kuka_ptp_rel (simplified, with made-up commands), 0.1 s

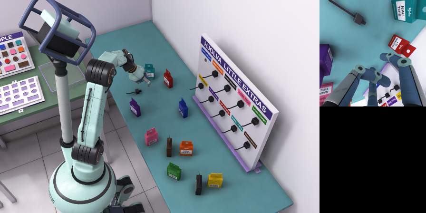R joints -51 16 104 -44 46 85, 391 348 953, 44 -4 -90, 89 -9 44, 40, tips 0 28 103, 24 14 147, -24 14 147. Torso joints 185. Base. Camera -35 -839 2231, 26 59 -76, 91 -42 -2

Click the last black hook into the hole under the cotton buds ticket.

PTP_REL {A1 -1.48, A2 2.68, A3 -1.16, A4 0.88, A5 -0.01, A6 1.57}
